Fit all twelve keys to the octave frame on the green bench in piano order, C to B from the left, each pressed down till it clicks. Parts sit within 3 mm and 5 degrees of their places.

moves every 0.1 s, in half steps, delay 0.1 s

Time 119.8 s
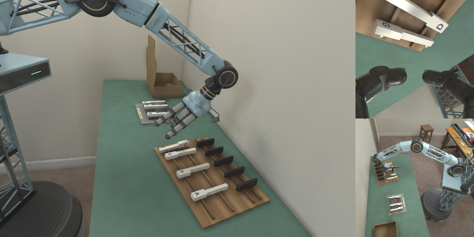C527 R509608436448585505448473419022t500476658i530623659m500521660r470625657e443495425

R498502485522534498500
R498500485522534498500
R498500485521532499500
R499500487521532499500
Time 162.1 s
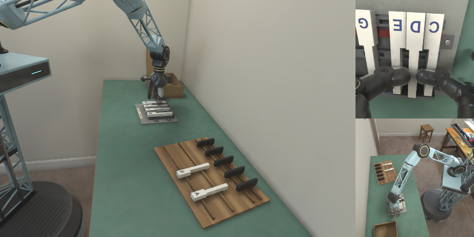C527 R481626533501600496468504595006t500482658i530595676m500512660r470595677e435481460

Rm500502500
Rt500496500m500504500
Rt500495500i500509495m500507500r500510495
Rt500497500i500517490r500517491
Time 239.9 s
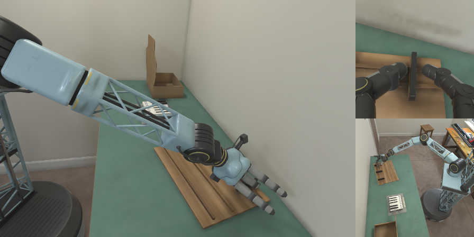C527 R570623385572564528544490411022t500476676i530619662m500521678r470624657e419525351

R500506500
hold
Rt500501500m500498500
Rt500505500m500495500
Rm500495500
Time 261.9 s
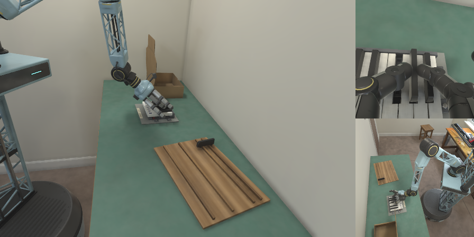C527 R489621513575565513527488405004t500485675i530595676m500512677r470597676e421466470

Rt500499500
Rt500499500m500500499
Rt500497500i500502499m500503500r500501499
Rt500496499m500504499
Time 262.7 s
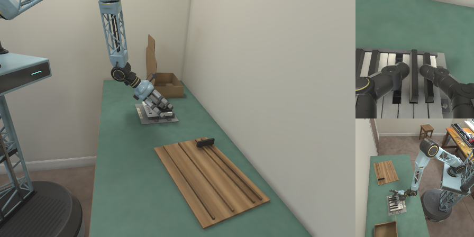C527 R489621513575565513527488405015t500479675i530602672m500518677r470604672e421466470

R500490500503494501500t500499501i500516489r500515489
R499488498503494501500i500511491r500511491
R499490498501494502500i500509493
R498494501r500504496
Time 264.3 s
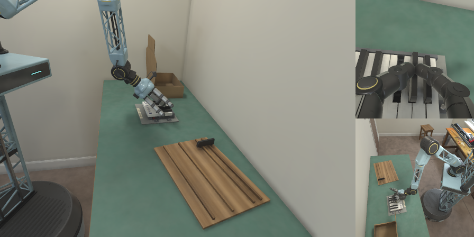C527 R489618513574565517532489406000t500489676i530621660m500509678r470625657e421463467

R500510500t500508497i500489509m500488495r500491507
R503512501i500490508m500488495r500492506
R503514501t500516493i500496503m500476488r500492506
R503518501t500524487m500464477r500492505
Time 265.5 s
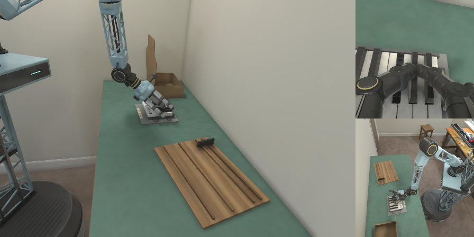C527 R489621513574565517531489406000t500491675i530603673m500508677r470598675e423466467

R500498500t500489501i500520486m500510500r500521486
R500496500t500488501i500514490m500512501r500519487
R500480500i500509492r500513490
R502460496r500507494
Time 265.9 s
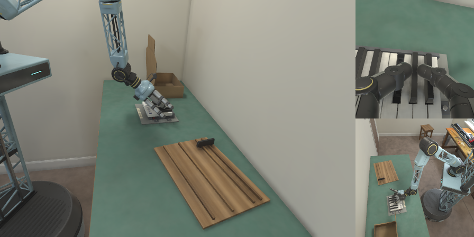C527 R489620513574565517531489406010t500482675i530622659m500516677r470620661e422466467

R515446479500498500500i500503497m500502500
R530444458t500498500i500503497m500501500r500502498e476454461
R549458434499496498500t500497500i500503497m500503500r500505496e490468447
R561476420499494498500i500503497
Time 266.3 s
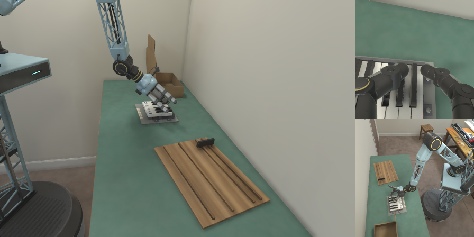C527 R494609507574565518532489406018t500478676i530620661m500519678r470621660e418457462

R568492413497494499500i500503497m500502500r500503497
R567496411497496499500i500503497
R564498413499496498500
R567498411499496498500i500503497
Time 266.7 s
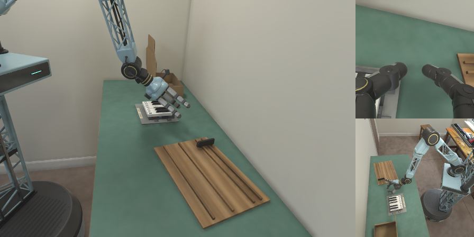C527 R508608489574565519536487408022t500476676i530618663m500522678r470625657e420456447

R566500409499494498500i500503497
R565500412499494498500
R565500412498496497500i500505496
R564500410498496497500
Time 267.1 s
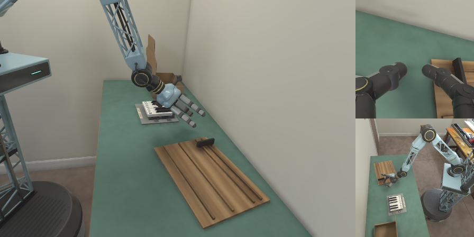C527 R522608470574564521539485409023t500476676i530615665m500522678r470625657e424459430

R564504413499494498500
R564510413i500505496
R556524423499496498500i500504496e518546430
R546536438e521552442
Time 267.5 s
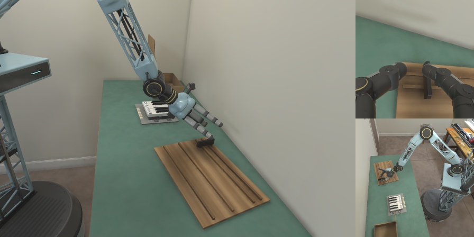C527 R536609451574564523542484411023t500476676i530621660m500522678r470625657e427466413

R529540463499498498500i500504496e521546461
R513536483e516536481
R502520496e508518495
R500506500e503506501
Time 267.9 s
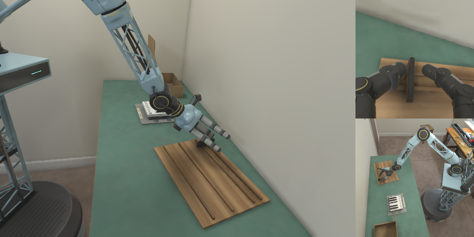C527 R541617444573564523543483412023t500476676i530621660m500522678r470625657e431476404

Re501500502
hold
Ri500505496
hold
R498500501i500503497
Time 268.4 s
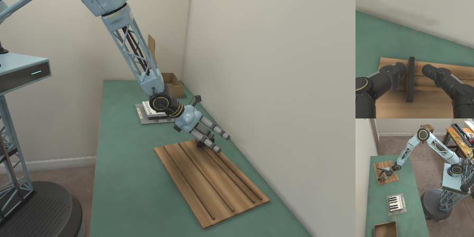C527 R541618444574563523543482411023t500476676i530622660m500522678r470625657e431476404

hold
hold
R500500500
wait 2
R499514498500498500500
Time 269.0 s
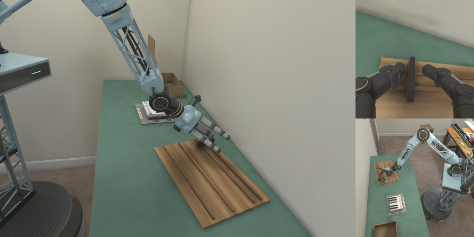C527 R541618444574563523543482411023t500476676i530625657m500522678r470625657e431476404

R500530496
R500536496
R500530500e513524501
R498518501e509516504
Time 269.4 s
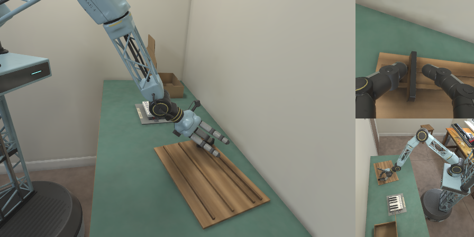C527 R541624444573564524544482412023t500476676i530625657m500522678r470625657e433480402

R500506500e504504502
Re501500502
Rt500502500m500498500
Rt500505500m500495500
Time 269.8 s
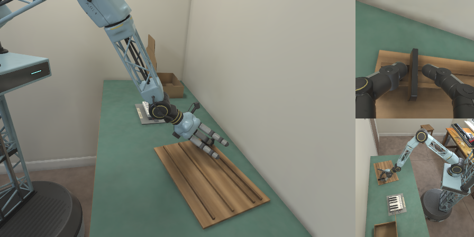C527 R541625444574563524544482412023t500476676i530625657m500522678r470625657e434482403

Rm500495500
Rt500505500m500495500
Rt500505500m500495500
Rt500505500m500495500
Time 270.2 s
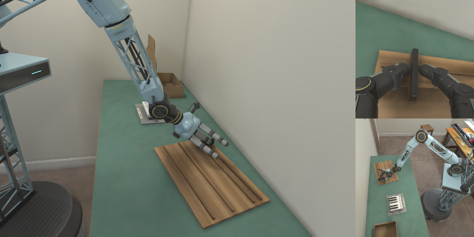C527 R541625444573563524544482412012t500481676i530625657m500516678r470625657e434482403

Rt500505500m500495500
Rt500501500m500498500
Rt500506497i500497503m500488495r500497503
Rt500513494i500493506m500478489r500493506
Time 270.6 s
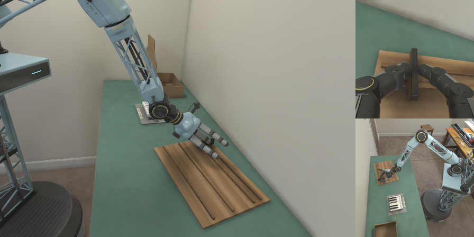C527 R541625444574563524544482412007t500484676i530625657m500514679r470625657e434482403

R500498500t500518491m500471484
R500484500i500492506m500473486r500492506
R500470500t500518492i500492506m500473486r500492506
R500464500i500492506r500492506
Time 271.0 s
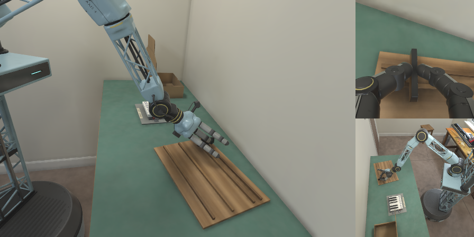C527 R541623444574563524544482412004t500485675i530617663m500512677r470617663e433481403

R498470501i500492505r500492505
R500482500i500492505r500492505
Ri500492505r500492505
R499500498i500492505r500492505
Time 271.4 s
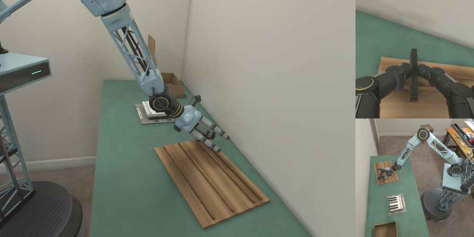C527 R541618444574563524544482412003t500485675i530607670m500512677r470607670e431476403

Ri500492505r500492505
hold
hold
R496482505
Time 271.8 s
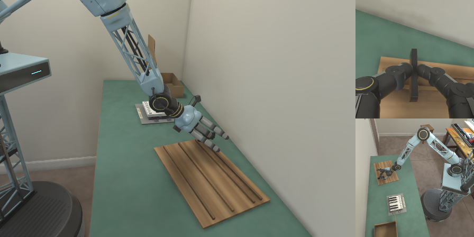C527 R541618444573563524544482412003t500485675i530599675m500512677r470599675e431476403

R490464514
R474456538502502499500
R458464561503504501500
R445476579503506501500e484450588
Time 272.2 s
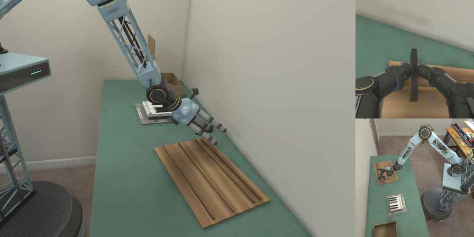C527 R537611449574563524543483411003t500485675i530598676m500512677r470598675e428471406

R437486589501506502500e486458598
R435496592501506502500
R434500591501506502500
R436500590501506502500
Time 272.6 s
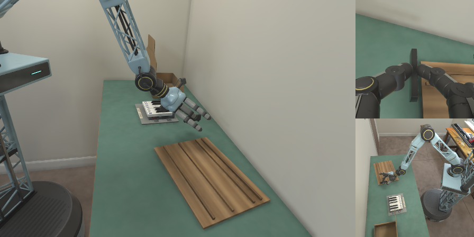C527 R524608468574563522539485409003t500485675i530598676m500512677r470598676e425462424

R435500592501506502500
R434500591503508501500
R434500591503508501500
R434500591501506502500
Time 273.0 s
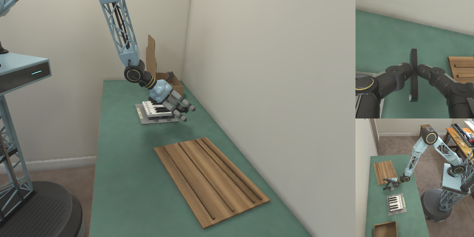C527 R509608487575563519534487407003t500485675i530598676m500512677r470598676e422458442

R435502592501506502500
R437504591
R437510589503504501500e480504581
R441520579503506501500e487514577
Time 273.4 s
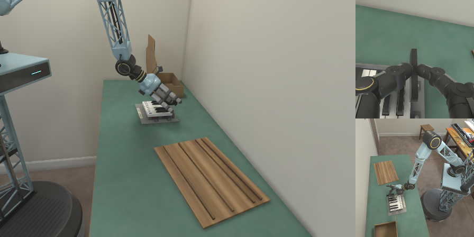C527 R496609507575564517531488406003t500485675i530598676m500512677r470598676e418456458

R451530568501506502500
R470536542500504500500
R487534520
R494522506
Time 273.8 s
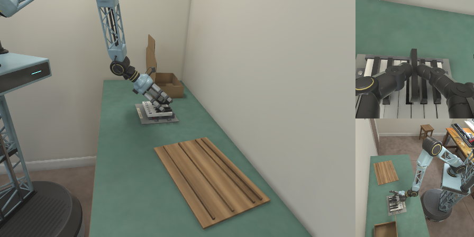C527 R487615519576564515528489405003t500485675i530598676m500512677r470598676e417461472

hold
hold
hold
hold
hold
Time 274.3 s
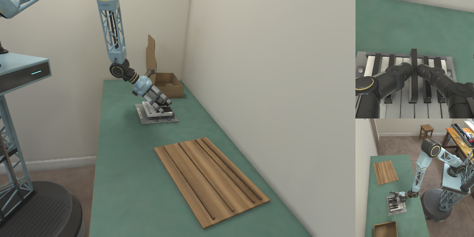C527 R487617520576563515528489405003t500485675i530598676m500512677r470598676e418463473

hold
R501500497
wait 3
R502502499496502512500
R502504499492502521500
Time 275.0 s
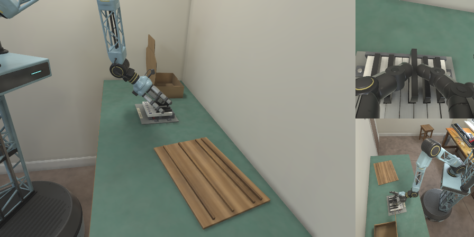C527 R487617519576564515528489405003t500485675i530598676m500512677r470598676e419463473

R501508502493500516500
R501512502
R506512501
R508506502
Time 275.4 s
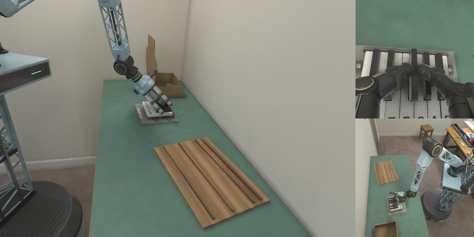C527 R487619519569571512529488405003t500485675i530598676m500512677r470598676e417462474

R502504499504500491500
R495506496507500484500
R495508496505500485500
R496504500504500491500
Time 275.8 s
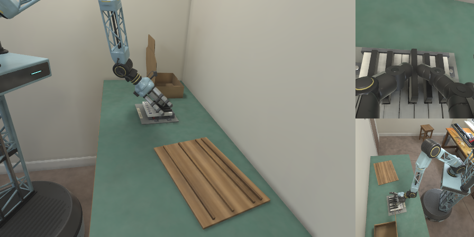C527 R487620519573567513528488405003t500485675i530598676m500512677r470598676e419465474

R496502500
hold
hold
hold
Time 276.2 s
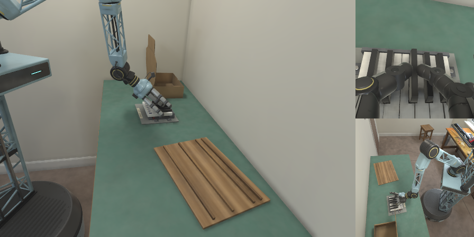C527 R487621519576564514527489404003t500485675i530598676m500512677r470598676e421467474

Rt500509496m500486494
Rt500501500m500499500
Rt500499500m500501500
hold
Rt500499499m500500499
Rm500500499
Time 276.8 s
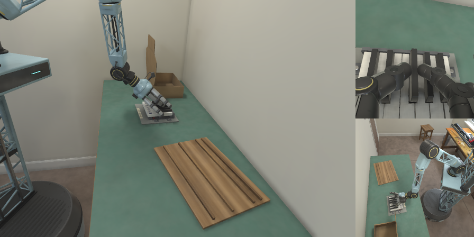C527 R487621519576564514527489405007t500483676i530598676m500514678r470598676e421467474

Rt500496500m500503500
Rt500496500m500504500
hold
Rt500499500
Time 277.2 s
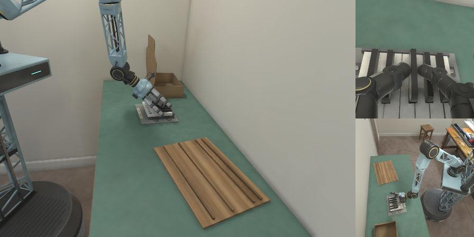C527 R487621519576564514527489405012t500481675i530598676m500516677r470598676e421467474

R500496500t500501500
R500490500500496500500m500502500
R500486500501494502500t500501500i500508496r500508496
R501486497503494501500t500499500i500514491m500501500r500515491
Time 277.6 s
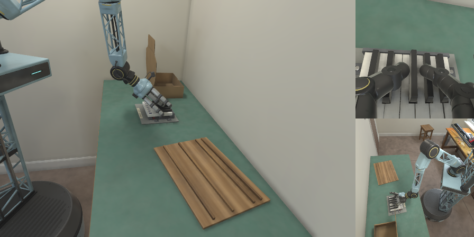C527 R487620519575564515529489405015t500480675i530598676m500518677r470598676e420466474

R502490499i500518488r500518488
R500496500500498500500t500498501m500501501r500512491
Ri500513490r500510492
Ri500509493r500509492
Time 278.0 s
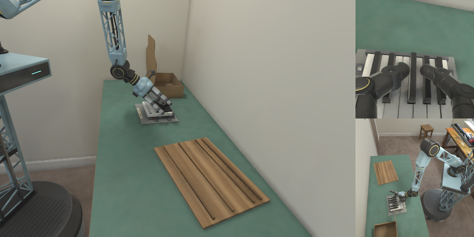C527 R487618519575564518531490406016t500479675i530615665m500519678r470615665e420464471

Rt500503500i500507494m500497500r500508493
Rt500505500m500495500
Rt500505500m500495500
Rt500505500m500495500
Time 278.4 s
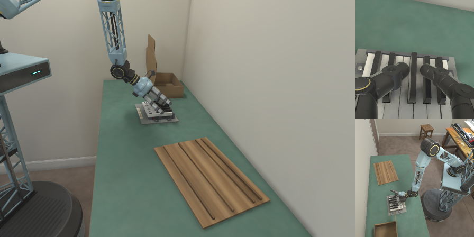C527 R487618519575564518531489406014t500480676i530624658m500518678r470624657e420464471

Rt500505500m500495500
Rt500505500m500494500
Rt500505500m500494500
Rt500505500m500495500
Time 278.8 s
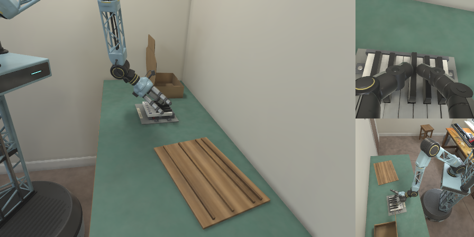C527 R487618519575564518531490406002t500486676i530624657m500512678r470624657e420464471

R500502500t500504499i500499501m500494498r500499501
R500506500t500512495i500495504m500482491r500496504
R502512499t500508497i500493506m500488495r500493506
R502514499t500507497i500493506r500493506
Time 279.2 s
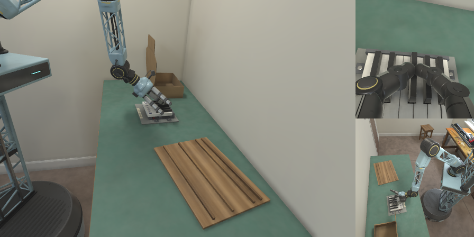C527 R487619519575564518531490406000t500489676i530623658m500508678r470624658e420465471

R503516501t500510496i500492506m500484493r500492506
R503518501t500506498i500493505m500490496r500492506
R504518500t500505498i500497502m500492496r500495504
R502514499r500499501
